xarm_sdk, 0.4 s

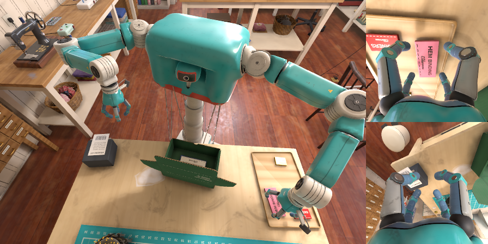R 403 -186 1123, 17 0 -98, 69 71 12, 43, tips 0 -28 123, 28 0 123, 0 28 123, -28 0 123. L 401 547 941, 0 0 -100, 96 -28 0, 86, tips 0 49 123, 49 0 123, 0 -49 123, -50 0 123. Base. Camera 674 273 1683, -52 -27 -81, -44 90 -2
right.set_servo_cartesian([402.9, -185.6, 1123.3, 173.1, 7.2, 134.8])
right.set_gripper_position(290)
right.move_thumb(0.0, -28.0, 123.0)
right.move_index(28.3, 0.0, 123.2)
right.move_middle(0.0, 28.5, 122.8)
right.move_ring(-27.8, 0.0, 123.1)
left.set_servo_cartesian([401.4, 547.4, 941.2, -180.0, -0.1, 74.0])
left.set_gripper_position(576)
left.move_thumb(0.0, 49.5, 122.7)
left.move_index(49.3, 0.0, 123.2)
left.move_middle(0.0, -49.5, 122.8)
left.move_ring(-50.0, 0.0, 122.8)
base.move(0.0, 0.0, 0.0)

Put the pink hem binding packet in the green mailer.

right.set_servo_cartesian([402.9, -185.6, 1123.2, 173.1, 7.2, 134.8])
right.set_gripper_position(288)
right.move_thumb(0.0, -27.5, 123.0)
right.move_index(28.4, 0.0, 123.1)
right.move_middle(0.0, 28.6, 122.7)
right.move_ring(-28.1, 0.0, 123.2)
left.set_servo_cartesian([399.5, 547.8, 922.8, -180.0, -0.1, 74.0])
left.set_gripper_position(573)
left.move_thumb(0.0, 49.8, 122.7)
left.move_index(49.2, 0.0, 122.8)
left.move_middle(0.0, -49.8, 122.9)
left.move_ring(-49.8, 0.0, 122.7)
base.move(0.1, 0.0, 0.0)
